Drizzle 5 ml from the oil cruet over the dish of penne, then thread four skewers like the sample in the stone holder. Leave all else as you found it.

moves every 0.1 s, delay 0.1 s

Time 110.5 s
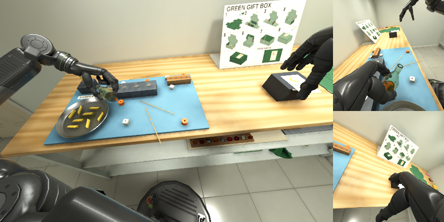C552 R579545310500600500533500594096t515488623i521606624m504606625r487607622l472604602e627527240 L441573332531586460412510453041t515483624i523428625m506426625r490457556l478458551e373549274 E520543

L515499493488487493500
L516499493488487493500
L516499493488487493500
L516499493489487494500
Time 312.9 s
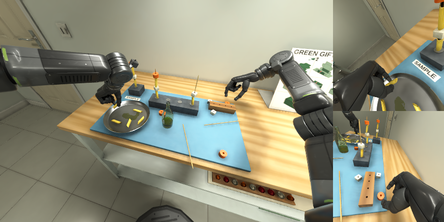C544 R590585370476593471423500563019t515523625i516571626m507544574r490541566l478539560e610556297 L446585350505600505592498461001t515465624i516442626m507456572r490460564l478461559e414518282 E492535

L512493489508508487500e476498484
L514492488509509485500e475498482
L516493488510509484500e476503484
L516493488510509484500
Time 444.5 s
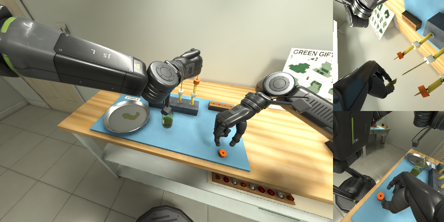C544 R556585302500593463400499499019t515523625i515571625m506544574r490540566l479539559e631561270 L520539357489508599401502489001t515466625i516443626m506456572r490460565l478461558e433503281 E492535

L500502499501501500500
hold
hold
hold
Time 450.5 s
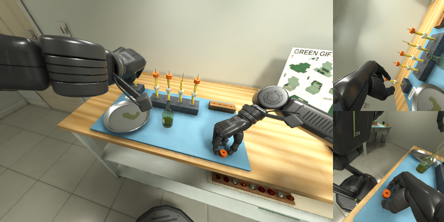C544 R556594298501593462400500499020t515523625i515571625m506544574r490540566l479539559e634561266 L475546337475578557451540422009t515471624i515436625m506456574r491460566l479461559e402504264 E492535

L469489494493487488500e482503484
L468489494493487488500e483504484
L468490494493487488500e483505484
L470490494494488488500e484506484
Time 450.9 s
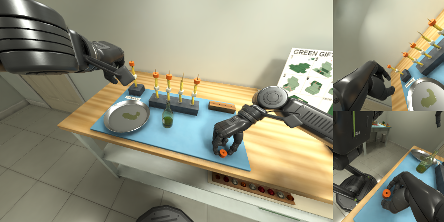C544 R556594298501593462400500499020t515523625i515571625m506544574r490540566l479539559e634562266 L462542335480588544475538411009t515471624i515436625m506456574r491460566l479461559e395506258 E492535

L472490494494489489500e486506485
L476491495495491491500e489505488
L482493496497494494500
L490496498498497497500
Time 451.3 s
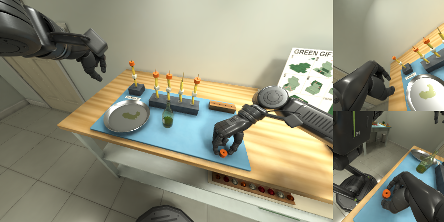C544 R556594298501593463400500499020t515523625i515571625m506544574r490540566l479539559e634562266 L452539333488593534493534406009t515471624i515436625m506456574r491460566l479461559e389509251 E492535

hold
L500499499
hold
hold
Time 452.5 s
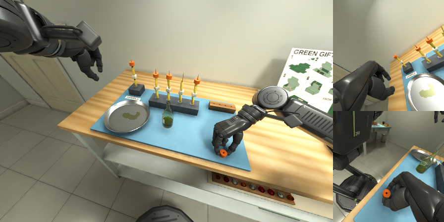C544 R556594298501593462400500499011t515529625i515566626m506544574r490540566l479539559e634561266 L451539332489594533495533406009t515471624i515436625m506456574r491460566l479461559e388509250 E492535

Rt500504498i500496498m500500498r500500498l500500499
Rm500500497l500500498
R500495499r500500497
R500489499t500503499m500500497l500500498
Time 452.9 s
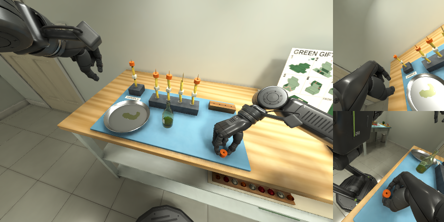C544 R556594298501593462400500499010t515529624i515565625m506544572r491540564l479539558e634561266 L451539332489594533495533406009t515471624i515436625m506456574r491460566l479461559e388509250 E492535

R499484499
R499482499
R499485499
Rt500504500i500498500r499501499l500501499
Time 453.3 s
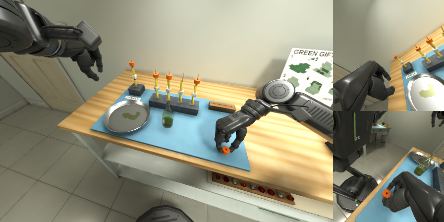C544 R556588298501593463400500499011t515529624i515565625m506544570r491540562l479539556e634561267 L451539332489594533495533406009t515471624i515436625m506456574r491460566l479461559e388509250 E492535

hold
R500499499
hold
R498496500500501500500
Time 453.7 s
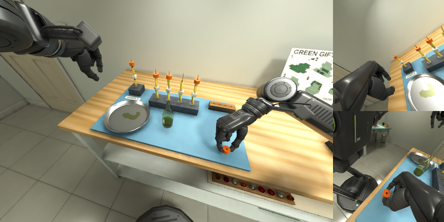C544 R556587298501593462400500499010t515529625i515566626m506544570r490541561l478540556e634561267 L451539332489594533495533406009t515471624i515436625m506456574r491460566l479461559e388509250 E492535

R494487505500502500500t500503499i501496499
R489476511500504500500
R484465516500506500500e488496524
R481458520500507500500
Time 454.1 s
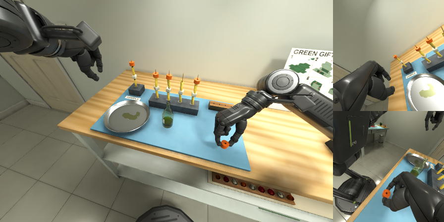C544 R553581301499593462400500503010t515529624i515565625m506544570r490541561l478540556e632561271 L451538332489594533495533406009t515471624i515436625m506456574r491460566l479461559e388509250 E492535

R478455524500509500500
R477456527500510500500
R477458531500512500500
R478461535500513500500
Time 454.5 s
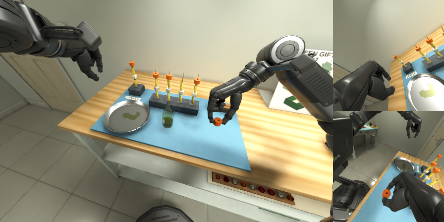C544 R544563312494593462401500516010t515529624i515565625m506544570r490541561l478540556e624558284 L451539332489594533495533406009t515471624i515436625m506456574r491460566l479461559e388509250 E492535

R478466539501515499500
R478471541501516499500e474480524
R478476543501517500500e476481520
R479479546501518500500e474483519
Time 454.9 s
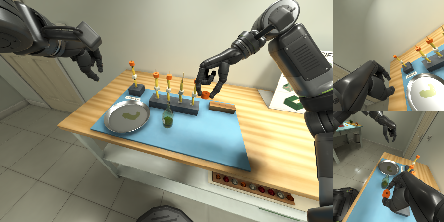C544 R535550329487593464407501537010t515529624i515565625m506544570r490541561l478540556e612551296 L451539332489594533495533406009t515471624i515436625m506456574r491460566l479461559e388509250 E492535

R480483548500519500500e473484518
R480484548501519500500e472483516
R481486546501518500500e472484514
R483489541501516500500e475485511
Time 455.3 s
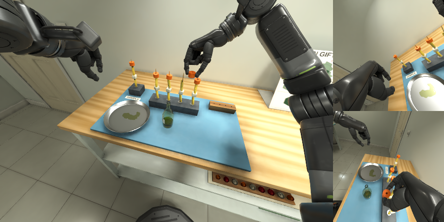C544 R526542349478593469420501560010t515529624i515565625m506544570r490541561l478540556e601543303 L451539332489594533495533406009t515471624i515436625m506456574r491460566l479461559e388509250 E492535

R489501528501511500500
R494509516501507500500
R498508506
R500503501
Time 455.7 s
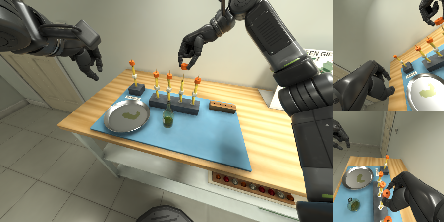C544 R521542360474593473429501571010t515529624i515565625m506544570r490541561l478540556e594540306 L451538332489594533495533406009t515471624i515436625m506456574r491460566l479461559e388509250 E492535

hold
hold
hold
hold
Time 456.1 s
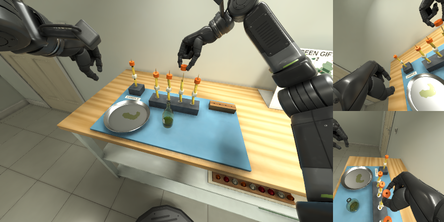C544 R521543360474593473430501571010t515529624i515565625m506544570r490541561l478540556e594540307 L451538332489594533495533406009t515471624i515436625m506456574r491460566l479461559e388509250 E492535

hold
hold
R501499498
hold
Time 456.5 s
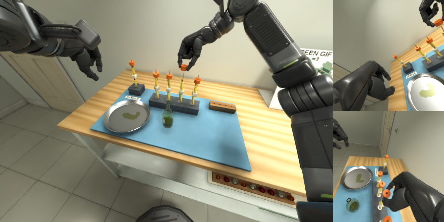C544 R521543360474593473430501571010t515529624i515565625m506544570r490541561l478540556e594540306 L451538332489594533495533406009t515471624i515436625m506456574r491460566l479461559e388509250 E492535

hold
hold
R500503498
R501509498501500499500
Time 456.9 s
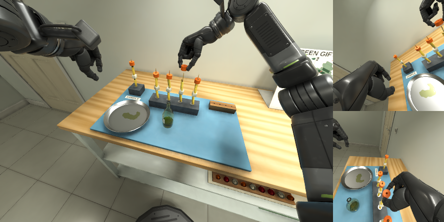C544 R521543360474593473430501571010t515529624i515565625m506544570r490541561l478540556e594540306 L451538332489594533495533406009t515471624i515436625m506456574r491460566l479461559e388509250 E492535

R501513498
R501515499
R500518499
R500519499
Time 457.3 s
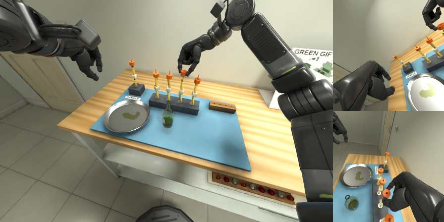C544 R522549360475593474430501571010t515529624i515565625m506544570r490541561l478540556e596543306 L451538332489594533495533406009t515471624i515436625m506456574r491460566l479461559e388509250 E492535

R500513498
hold
hold
hold
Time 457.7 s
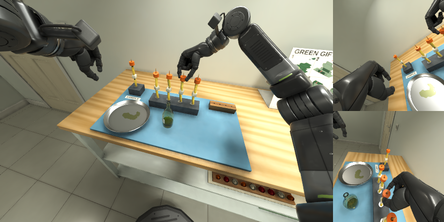C544 R522554359475593474430501571010t515529624i515565625m506544570r490541561l478540556e598547305 L451538332489594533495533406009t515471624i515436625m506456574r491460566l479461559e388509250 E492535

R500498500t501502500i500499500
R500497500t499500500i500499500
Rt500499500i500501500
R501496499t500498500i500502500
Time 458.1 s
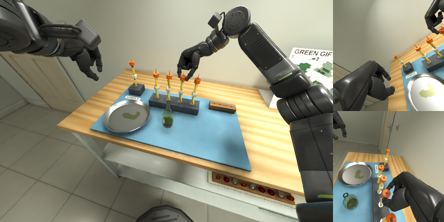C544 R522554360475593474430501571011t515528625i515566626m506544570r490541561l478540556e597547305 L451538332489594533495533406009t515471624i515436625m506456574r491460566l479461559e388509250 E492535

R502494500t500498500i500503500
R503490501t500497500i500503500
R506483502t500496500i500503500m500500502r500500502l500500501
R511476502500502500500l500499503
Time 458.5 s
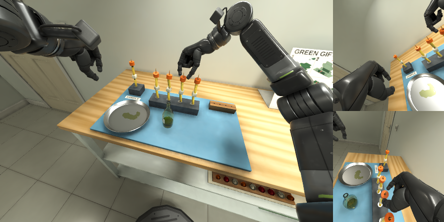C544 R523551360475593474430501571016t515526625i516569626m506544570r490541561l478540556e597545306 L451538332489594533495533406009t515471624i515436625m506456574r491460566l479461559e388509250 E492535

R523475495500507499500m500499503r500500502l501499503
R535478486501512498500m500500502r500500502e527490483
R544481479501515498500m500500502r500500502e537492475
R546483477501516498500m500500502l500500501
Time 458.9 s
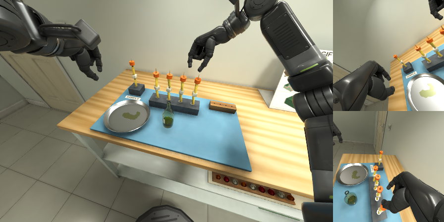C544 R534542358473594477439502579018t515523625i516570626m506543573r490541564l479539559e602541302 L451538332489594533495533406009t515471624i515436625m506456574r491460566l479461559e388509250 E492535

R543485478500516498500r500500501
R538487480500514498500
R530488484500511499500
R521491488500508499500
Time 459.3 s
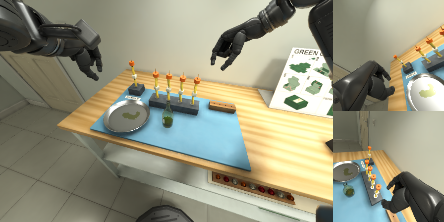C544 R551536350471594484457502590018t515523625i516570626m506543574r490541565l478539559e615539292 L451538332489594533495533406009t515471624i515436625m506456574r491460566l479461559e388509250 E492535

R511495493
hold
R499499499500500500500
hold
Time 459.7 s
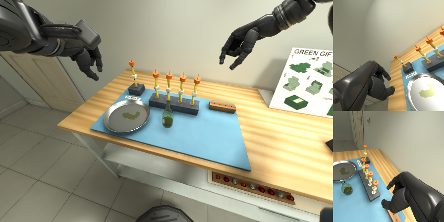C544 R555535348471595486462502593018t515523625i516570626m506543574r490541565l478539559e619539288 L451538332489594533495533406009t515471624i515436625m506456574r491460566l479461559e388509250 E492535

hold
hold
hold
hold
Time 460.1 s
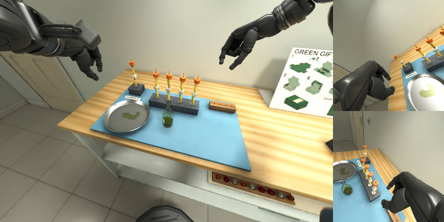C544 R555535348471595486462502593018t515523625i516570626m506543574r490541565l478539559e619539288 L451538332489594533495533406009t515471624i515436625m506456574r491460566l479461559e388509250 E492535

hold
hold
R499498498
hold
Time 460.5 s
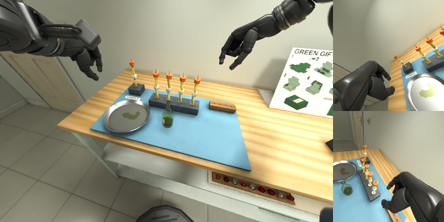C544 R555535348471595486462502593018t515523625i516570626m506543574r490541565l478539559e619539288 L451538332489594533495533406009t515471624i515436625m506456574r491460566l479461559e388509250 E492535

hold
R499499499
hold
hold
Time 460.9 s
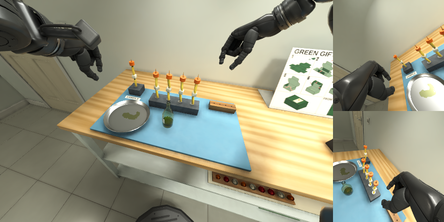C544 R555535348471595486462502593018t515523625i516570626m506543574r490541565l478539559e619539288 L451538332489594533495533406009t515471624i515436625m506456574r491460566l479461559e388509250 E492535

hold
hold
hold
hold
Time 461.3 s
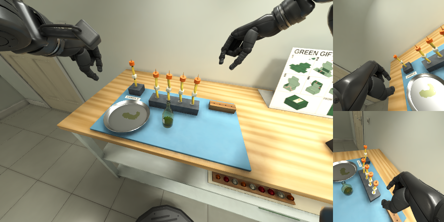C544 R555535348471595486462502593018t515523625i516570626m506543574r490541565l478539559e619539288 L451538332489594533495533406009t515471624i515436625m506456574r491460566l479461559e388509250 E492535

hold
hold
hold
hold
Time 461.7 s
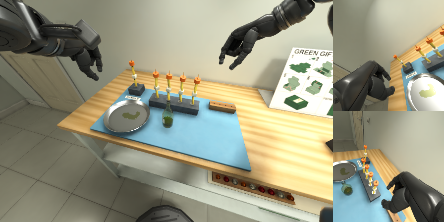C544 R555535348471595486462502593018t515523625i516570626m506543574r490541565l478539559e619539288 L451538332489594533495533406009t515471624i515436625m506456574r491460566l479461559e388509250 E492535

done
